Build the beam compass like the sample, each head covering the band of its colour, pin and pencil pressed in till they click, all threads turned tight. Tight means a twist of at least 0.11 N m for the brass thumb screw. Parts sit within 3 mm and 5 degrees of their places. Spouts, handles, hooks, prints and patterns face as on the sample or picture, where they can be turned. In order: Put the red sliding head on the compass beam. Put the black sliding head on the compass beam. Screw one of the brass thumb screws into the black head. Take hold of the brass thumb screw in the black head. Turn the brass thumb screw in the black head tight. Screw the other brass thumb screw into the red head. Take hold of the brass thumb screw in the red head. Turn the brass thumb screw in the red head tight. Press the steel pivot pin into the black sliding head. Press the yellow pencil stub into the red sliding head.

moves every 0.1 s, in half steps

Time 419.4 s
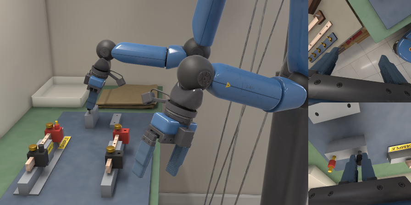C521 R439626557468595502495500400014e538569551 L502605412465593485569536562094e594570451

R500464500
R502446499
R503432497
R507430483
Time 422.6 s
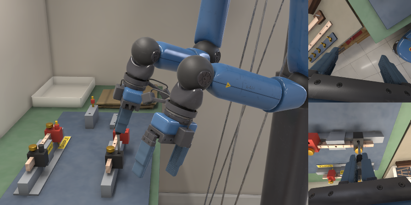C521 R477608469468595496515500401014e543568534 L502605412465593485569536562094e594570451

R500536500
R500536500
R500534500
R503536501502500499500
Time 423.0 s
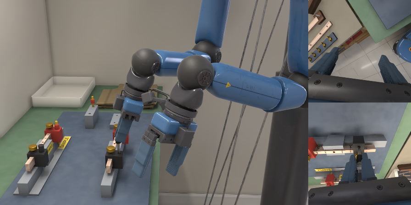C521 R476615469467594496515501401014e544569535 L502605412465593485569536562094e594569451

R502540499
R501548502
R501550502
R501546502
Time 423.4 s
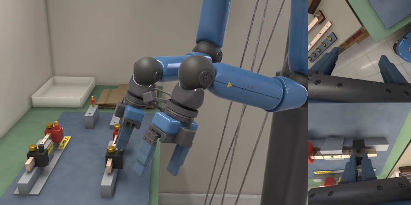C521 R477621469466594496515501401014e544569535 L502605412465592485569536562094e594569451

R501536502
R501530502
R501524502
R501520502
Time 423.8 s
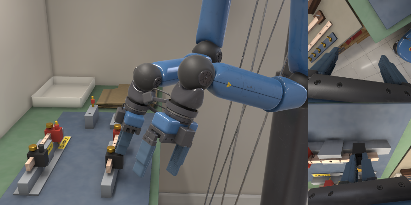C521 R477624469466594496515501401014e544569535 L502605412465592485569536562094e594570451

hold
hold
R501518502
R501520502
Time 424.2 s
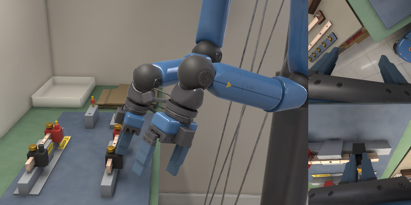C521 R477624469466594496515501401014e544569535 L502605412465592485569536562094e594570451

R501522502
R501522502
hold
R501524502
hold
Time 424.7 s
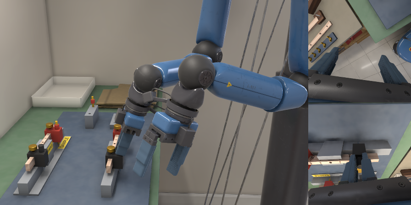C521 R477625469466594496515501401014e544569535 L502605412465592485569536562094e594569451

hold
R501514502
R501504502
R501496502
R501490502499500496516
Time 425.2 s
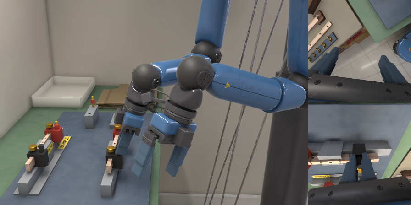C521 R476624469468595496515501401014e544569535 L502606411465593485569536562094e594570451

R503488501
R503492501
hold
hold
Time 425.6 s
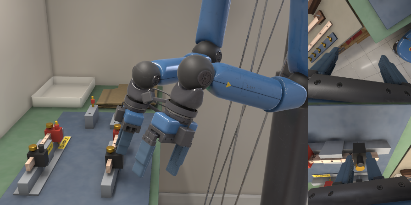C521 R477623470468595496515501401030e544569536 L502605412465592485569536562094e594570451

hold
hold
hold
hold
